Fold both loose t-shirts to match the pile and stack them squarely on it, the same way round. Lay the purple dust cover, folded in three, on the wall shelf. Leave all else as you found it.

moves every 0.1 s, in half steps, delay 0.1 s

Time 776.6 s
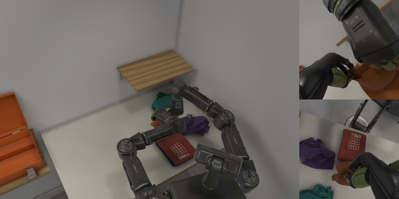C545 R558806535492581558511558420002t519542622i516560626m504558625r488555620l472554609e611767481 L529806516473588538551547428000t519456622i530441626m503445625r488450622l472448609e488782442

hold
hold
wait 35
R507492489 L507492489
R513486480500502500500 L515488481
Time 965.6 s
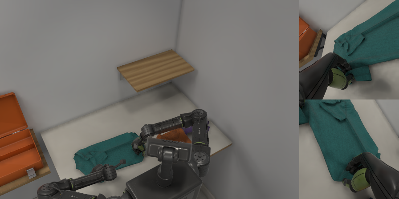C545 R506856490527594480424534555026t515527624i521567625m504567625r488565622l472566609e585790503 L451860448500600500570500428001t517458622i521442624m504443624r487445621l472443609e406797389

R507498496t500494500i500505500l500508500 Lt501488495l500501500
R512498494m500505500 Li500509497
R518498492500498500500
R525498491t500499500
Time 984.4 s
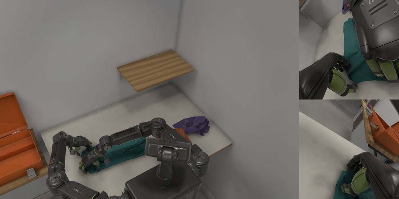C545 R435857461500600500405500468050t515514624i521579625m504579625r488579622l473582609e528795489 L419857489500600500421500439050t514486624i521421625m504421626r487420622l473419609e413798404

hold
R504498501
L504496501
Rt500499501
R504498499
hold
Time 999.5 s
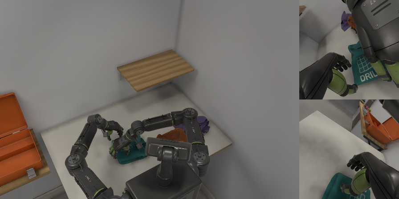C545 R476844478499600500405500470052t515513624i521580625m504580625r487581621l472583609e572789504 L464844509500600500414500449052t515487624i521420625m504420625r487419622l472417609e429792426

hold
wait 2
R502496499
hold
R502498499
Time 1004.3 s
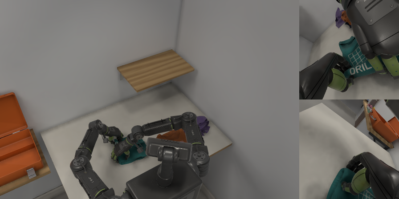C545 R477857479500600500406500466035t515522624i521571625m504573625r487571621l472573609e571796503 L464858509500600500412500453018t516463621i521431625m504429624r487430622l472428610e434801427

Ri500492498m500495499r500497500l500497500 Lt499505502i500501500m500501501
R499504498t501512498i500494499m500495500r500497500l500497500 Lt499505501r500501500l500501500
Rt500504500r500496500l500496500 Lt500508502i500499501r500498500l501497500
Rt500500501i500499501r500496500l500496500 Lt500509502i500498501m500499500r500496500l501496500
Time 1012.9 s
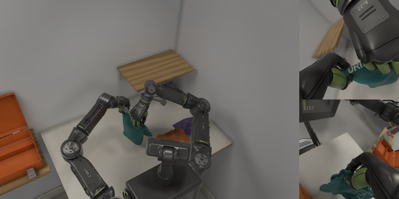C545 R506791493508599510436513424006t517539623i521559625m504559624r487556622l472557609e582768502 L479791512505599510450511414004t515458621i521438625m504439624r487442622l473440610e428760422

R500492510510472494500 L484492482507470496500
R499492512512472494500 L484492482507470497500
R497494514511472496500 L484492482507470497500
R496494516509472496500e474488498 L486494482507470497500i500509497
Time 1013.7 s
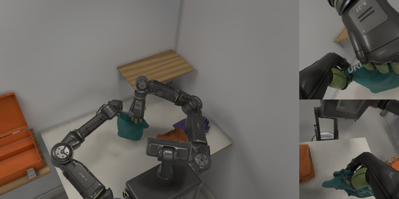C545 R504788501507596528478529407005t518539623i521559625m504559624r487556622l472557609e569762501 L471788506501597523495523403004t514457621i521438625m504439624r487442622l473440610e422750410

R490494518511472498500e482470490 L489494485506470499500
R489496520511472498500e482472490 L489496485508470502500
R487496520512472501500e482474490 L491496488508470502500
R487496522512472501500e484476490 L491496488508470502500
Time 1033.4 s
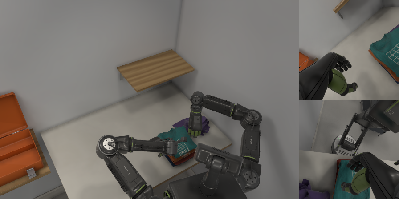C545 R584814505499595531505531405046t514517625i521577625m504577625r487578622l472580609e644763479 L525815464495600507553509416046t515483625i521423626m504423625r487422622l472420610e468752422

L500498500
hold
B501501499
B507506491
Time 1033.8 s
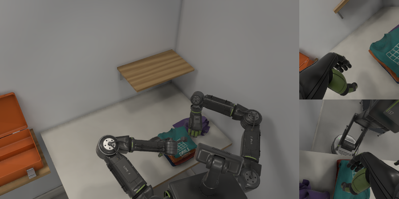C545 R584814505499595531504531405046t514517625i521577625m504577625r487578622l472580609e644763479 L525814465495600507553509416046t515483625i521423626m504423625r487422622l472420610e468752423

B518516478
L496500501 B530525464
B538531455
B540533453
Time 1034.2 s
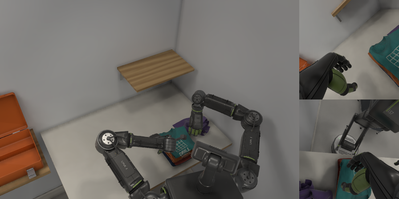C545 R585814508500595532498532405046t514517625i521577625m504577625r487578622l472580609e641763479 L524814471495600508548510413046t515483625i521423626m504423625r487422622l472420610e463752434

B535530458
B525522470
B512510485
L511492486502500500500
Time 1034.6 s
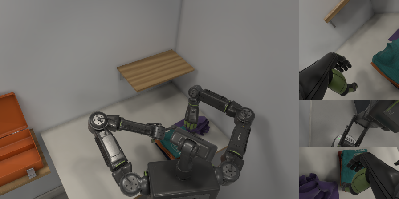C545 R582815518505595530487531406046t514517625i521577625m504577625r487578622l472580609e637763481 L517815490497600507537508407046t515483625i521423626m504423625r487422622l472420610e455752458

hold
hold
hold
hold
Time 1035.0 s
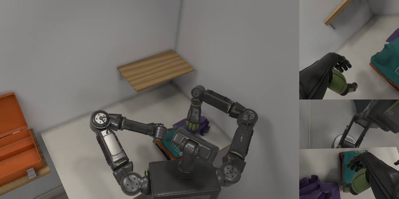C545 R585814517504595531486532406046t514517625i521577625m504577625r487578622l472580609e638763481 L520814488496600508536509407046t515483625i521423626m504423625r487422622l472420610e455752459

L495500503
hold
hold
hold
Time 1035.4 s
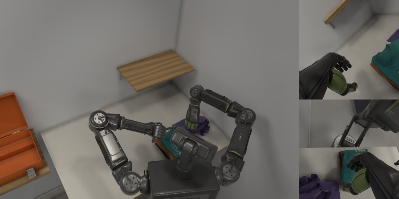C545 R584815518505595531486531406046t514517625i521577625m504577625r487578622l472580609e638763481 L518815489497600508537509407046t515483625i521423626m504423625r487422622l472420610e455752459

R505496495500508500500 L501498515500506500500t500499500i500501500m500501500r500501500l500501500
R512492493498516501500 L502500535498512500500
R519488488495524503500 L506504555498516500500
R524488485495532503500 L511504568498520500500
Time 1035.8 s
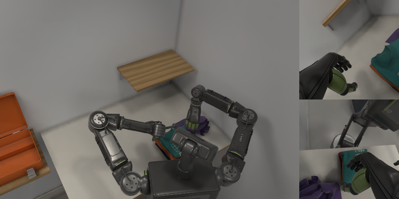C545 R585814517506595530481531407046t514517625i521577625m504577625r487578622l472580609e639763480 L519815493497600507532508406045t515483625i521423626m504423625r487423622l472421610e454753458

R526488485495536503500 L514504573498524500500
R524486485495534503500 L516504572498526500500e504518509
R524486485493534503500 L521506569498524500500e511514513
R524488487493536503500 L526508566499524498500e519514517
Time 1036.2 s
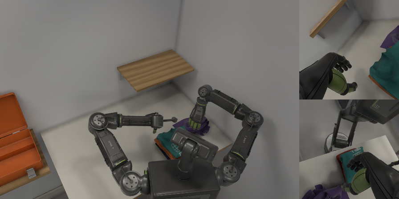C545 R592811513511597523455526414046t514517625i521577625m504577625r487578622l472580609e648764475 L522816511498600505514505401044t515482625i521423626m504423625r487423622l472421610e454758461

R523490489495536503500 L533508561499526498500
R521490488495534503500 L539508554498524500500t500499500i500501500r500501500l501501500
R519492488495532505500e526496477 L546508550498522500500m500501500
R519492490497532505500e529498474 L554508551500522500500
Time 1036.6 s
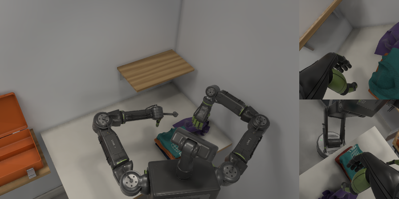C545 R596810511514598516436521426046t514517625i521577625m504577625r487578622l472580609e652764471 L529818522499600503498503400044t515482625i521424626m504423625r487423622l472421610e458761464

R521492490497532505500 L560510553500520500500
R521492490497530505500 L565512556500520498500
R518492492497530505500 L567514555500520498500
R516492491499530506500 L567516555500520500500
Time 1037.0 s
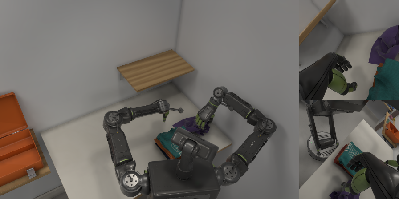C545 R601809509513599510419516443046t514517625i521577625m504577625r487578622l472580609e659765466 L542821535500600502482502402043t515482625i521424626m504424625r487424622l473422610e470765471

R516494491499530504500 L566516550500520500500
R516494493497532503500 L561518545500520500500
R512494493497532505500 L551518536500520500500
R512494493497530505500 L542520530500520498500
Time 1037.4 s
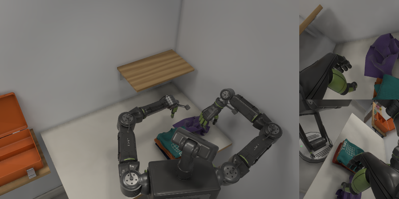C545 R605808508511599504407511466046t514517625i521577625m504577625r487578622l472580609e666767459 L558826547499600500465500406043t515482625i521424626m504424625r487424622l473422610e491774476

R510494492499532506500 L534522522500516498500
R508494494501534506500e522502468 L525526514500510500500
R508492494500534508500 L520532511500506500500
R506492493500534508500 L519536508500506498500
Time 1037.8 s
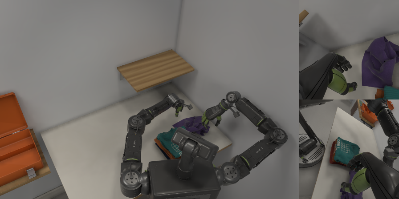C545 R607807507507600501401507487046t514517625i521577625m504577625r487578622l472580609e669768454 L564831552500600500456499410043t515482625i521424626m504424625r487424622l473422610e499779476

R506494493501534506500 L515542506500506498500
R505494495501534506500 L512542501502506500500
R503494497501528506500 L507536497
R501496496501518504500 L503524497502502500500
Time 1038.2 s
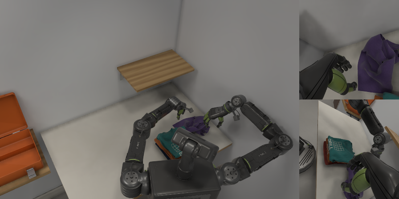C545 R609806506502600500401502513046t514517625i521577625m504577625r487578622l472580609e674771447 L568840554500600499452499412043t515482625i521424626m504424625r487424622l473422610e505785476

R497496495500510502500 L499512498
R497496497500504500500
R499498498
L499496496
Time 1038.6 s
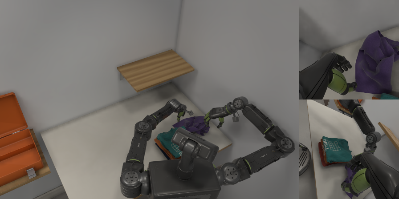C545 R609806506500600500402500522046t514517625i521577625m504577625r487578622l472580609e675772444 L568844554500600500451500413043t515482625i521424626m504424625r487424622l473422610e506788475

hold
hold
L497504497
L497512495
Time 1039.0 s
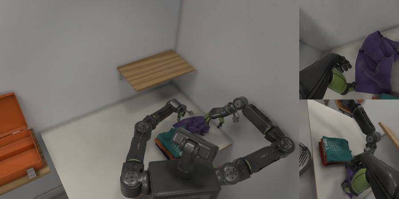C545 R609806506500600500402500522046t514517625i521577625m504577625r487578622l472580609e675772444 L569844554500600500451500413043t515482625i521424626m504424625r487424622l473422610e506788475

L496522493
L496526493
L496530493499500498500
L495530495
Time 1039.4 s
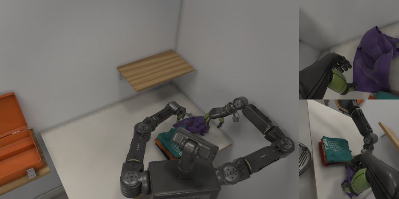C545 R609806506500600500402500522046t514517625i521577625m504577625r487578622l472580609e675772444 L568849553500600500451500413043t515482625i521424626m504424625r487424622l473422610e506790475

L495530495
L496528493
L497524493
L497516495
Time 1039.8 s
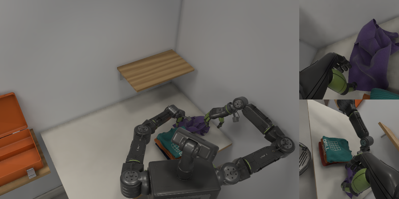C545 R609806506500600500402500522046t514517625i521577625m504577625r487578622l472580609e675772444 L568857552500600499451500413043t515482625i521424626m504424625r487424622l473422610e505795474

L497506495
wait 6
L497496497
hold
hold
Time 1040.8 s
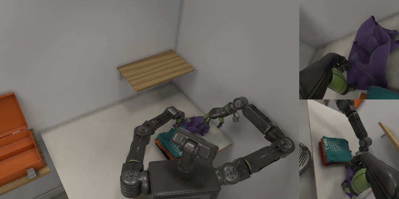C545 R609806506500600500402500522046t514517625i521577625m504577625r487578622l472580609e675772444 L567858552500600500451500413043t515482625i521424626m504424625r487424622l473422610e505796474

hold
L499500498
L499502498
L499504496
L499504496
L499504498
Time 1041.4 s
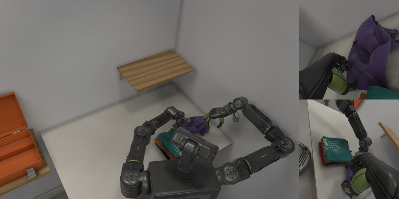C545 R609806506500600500402500522046t514517625i521577625m504577625r487578622l472580609e675772444 L567859552500600499451500413043t515482625i521424626m504424625r487424622l473422610e506796474

L499504498
L497504495
hold
R498498500 Lt500496499i500503499m500501500r500506500l500506500
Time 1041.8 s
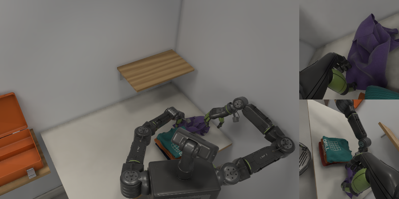C545 R609806506500600500402500522046t514517625i521577625m504577625r487578622l472580609e675772444 L567859552501600500451500413042t515481624i521424626m504424625r487424622l473422610e506797474

L499506498t501489498i500507499m500503499
Lt501482496i500510498m500505499
L497504497t501483496i500509498m500505499r500503500l500503500
Lt501487497i500508499m500505500r500503500l500503500
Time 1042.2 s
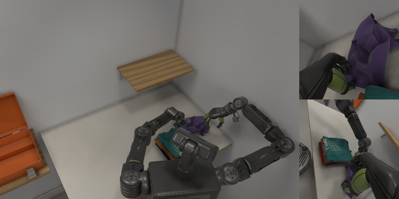C545 R609806506500600500402500522046t514517625i521577625m504577625r487578622l472580609e675772444 L567860552501600500451500413024t516469622i521432624m504428624r487430622l473428610e506797474

Lt501494499m500504500r500504500l500504500
L497502495t500500501r500504500l500504500
L497504495t499504502i500500501m500501501r500504500l500504500
Lt499506502r500504500l500504500
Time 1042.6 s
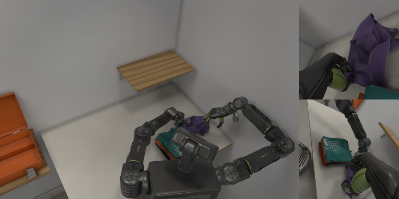C545 R609806506500600500402500522046t514517625i521577625m504577625r487578622l472580609e675772444 L567860552501600500451500413011t516461620i521437624m504433623r487433622l473431610e506797474

Lt499506502i500498501
Lt500505502r500501500
Lt500506502i500496501m500499501r500498500l500498500
Lt500504501i500497501m500498501r500501500l500500499
Lt500499500i500500501m500500501
Lt500493498i500504499m500501500l500502500
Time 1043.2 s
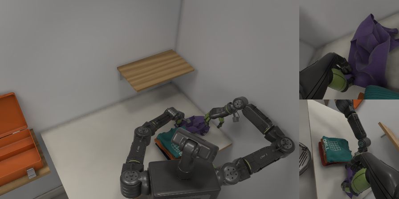C545 R609806506500600500402500522046t514517625i521577625m504577625r487578622l472580609e675772444 L567859552501600500451500413018t516467623i521436625m504433624r487437622l473435609e506797474

Lt501486496i500507498m500503499
Lt501486496i500508498m500504499
Lr500501500l500501500
Lt501494498i500504499m500502500l500502500
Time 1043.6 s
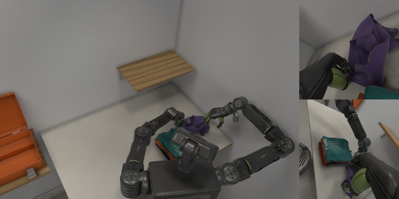C545 R609806506500600500402500522046t514517625i521577625m504577625r487578622l472580609e675772444 L567860552501600500451500413002t516457620i521442623m504437623r487438622l472436609e506797474

Lt501493498i500505499m500502500r500502500
Lm500503500r500502500l500502500
Lr500502500l500502500
Lt501492497i499506498m500503500r500502500l500502500
Lm500503500r500502500l500502500
hold
L497506497
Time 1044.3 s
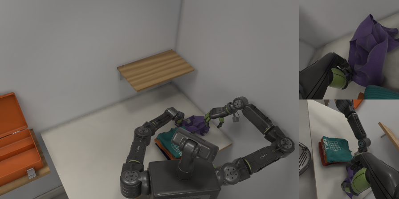C545 R609806506500600500402500522046t514517625i521577625m504577625r487578622l472580609e675772444 L567860552501600500451500413000t516456621i521442624m504439624r487442622l472440609e506797474

Lr500501500
Lt501491497i500507499m500502500
Ll500501500
Li500507498
Lt501489496i499508497m500504499r500502500l500502500
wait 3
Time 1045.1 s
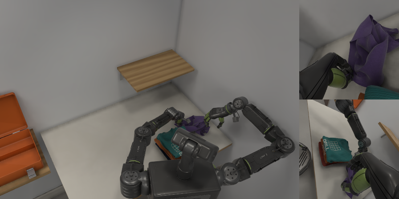C545 R609806506500600500402500522046t514517625i521577625m504577625r487578622l472580609e675772445 L567860552501600500451501413000t516456622i520443624m504440624r487445622l472442609e506797474

L499486498500500500500
L499470498502500500500
L502448500504500499500i500509497l500501500
L504430499507500497500t501489495r500501500
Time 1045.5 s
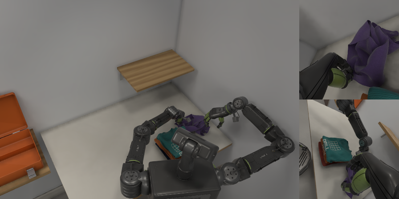C545 R609806506500600500402500522046t514517625i521577625m504577625r487578622l472580609e675772444 L568854553501600501451502413000t516456622i520443625m504442624r487445622l472443609e504794475

L508420500509500496500m501502499
L508420500510500494500
L512424503512500494500e491460502
L511424505512500493500
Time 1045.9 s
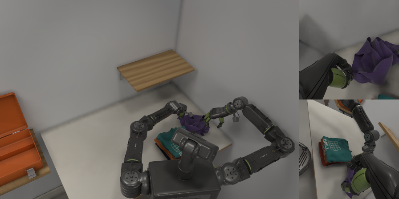C545 R609806506500600500402500522046t514517625i521577625m504577625r487578622l472580609e675771444 L570838554504599509451510413000t516455621i521442625m504442624r487446622l472444609e500786476

L512424503512498493500
L510424500512498493500
L509420498512498493500
L504422499512498493500e490464498
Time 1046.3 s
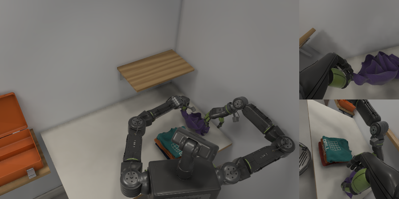C545 R609806506500600500402500522046t514517625i521577625m504577625r487578622l472580609e675771444 L573823555509598517453519414000t516455621i521442625m505442624r487446622l472444609e498780476

L502424499514498493500e490464498
L505424497514498493500e493466496
L505422497514500493500e495468497
L502422499514500493500e497470497
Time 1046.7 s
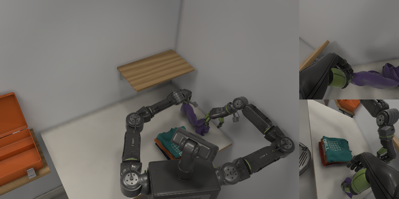C545 R609806506500600500402500522046t514517625i521577625m504577625r487578622l472580609e675772444 L575805556514595528455532416000t516455621i521442625m505442624r487446622l472444609e495771476

L502424499514498493500e497472495
L503424497514498493500e501472496
L503422497512498493500e501470494
L503422497512498493500e502470492
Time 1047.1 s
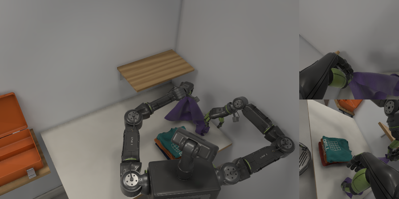C545 R609806506500600500402500522046t514517625i521577625m504577625r487578622l472580609e675772444 L576788556519591538458542419000t516455621i521442625m505442624r487446622l472444609e494764474

L500422498514498491500
L501424496514498491500
L499422496514498493500
L499426496513498495500
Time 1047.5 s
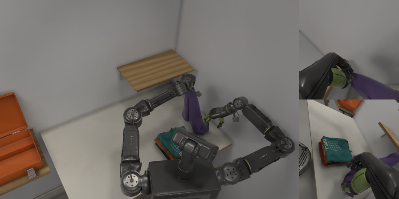C545 R609806506500600500402500522046t514517625i521577625m504577625r487578622l472580609e675772444 L577772556523585547462552424000t516455621i521442625m505442624r487446622l472444609e493758473

L499440498512498494500
L499456496509500496500
L499476496505500497500e503488497
hold
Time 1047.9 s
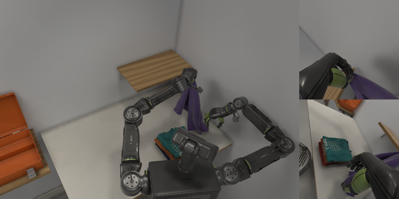C545 R609806506500600500402500522046t514517625i521577625m504577625r487578622l472580609e675772444 L577762556525581552464558427000t516455621i521442625m505442624r487446622l472444609e493756472

hold
hold
L497498497
hold
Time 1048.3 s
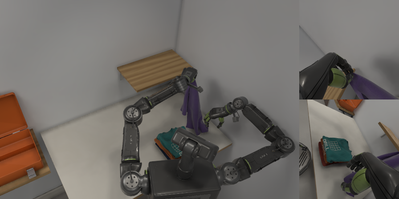C545 R609806506500600500402500522046t514517625i521577625m504577625r487578622l472580609e675771444 L577762556525581553465558427000t516455621i521442625m505442624r487446622l472444609e493755472

hold
hold
hold
hold
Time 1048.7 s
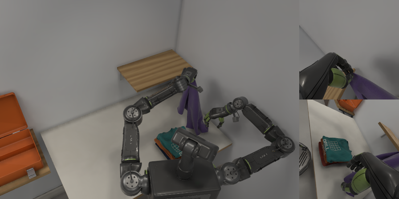C545 R609806506500600500402500522046t514517625i521577625m504577625r487578622l472580609e675771444 L577762556525581553465558427000t516455621i521442625m505442624r487446622l472444609e493755472

hold
hold
hold
hold
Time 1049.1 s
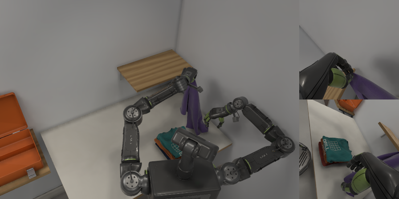C545 R609806506500600500402500522046t514517625i521577625m504577625r487578622l472580609e675771444 L577762556525581553465558427000t516455621i521442625m505442624r487446622l472444609e493755472

hold
hold
hold
hold
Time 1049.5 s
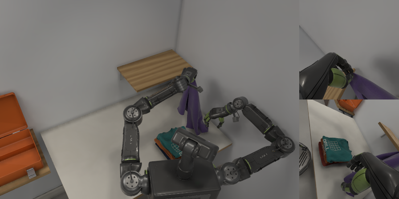C545 R609806506500600500402500522046t514517625i521577625m504577625r487578622l472580609e675771444 L577762556525581553465558427000t516455621i521442625m505442624r487446622l472444609e493755472

hold
hold
hold
hold
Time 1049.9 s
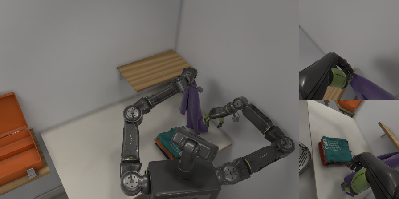C545 R609806506500600500402500522046t514517625i521577625m504577625r487578622l472580609e675771444 L577762556525581553465558427000t516455621i521442625m505442624r487446622l472444609e493755472

hold
hold
hold
hold
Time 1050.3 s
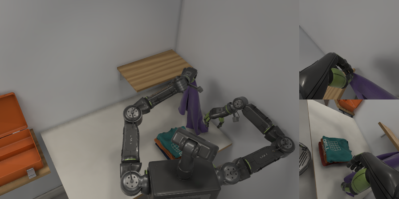C545 R609806506500600500402500522046t514517625i521577625m504577625r487578622l472580609e675771444 L577762556525581553465558427000t516455621i521442625m505442624r487446622l472444609e493755472

hold
hold
hold
hold
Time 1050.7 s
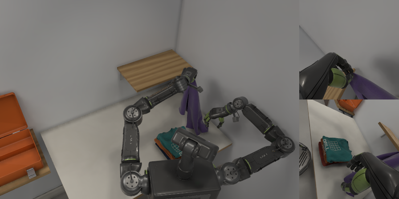C545 R609806506500600500402500522046t514517625i521577625m504577625r487578622l472580609e675771444 L577762556525581553465558427000t516455621i521442625m505442624r487446622l472444609e493755472

hold
hold
hold
hold
hold
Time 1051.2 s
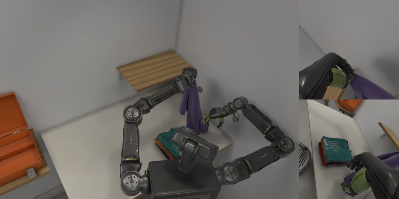C545 R609806506500600500402500522046t514517625i521577625m504577625r487578622l472580609e675771444 L577762556525581553465558427000t516455621i521442625m505442624r487446622l472444609e493755472

hold
hold
hold
L499478496502500499500
L497458495507498497500
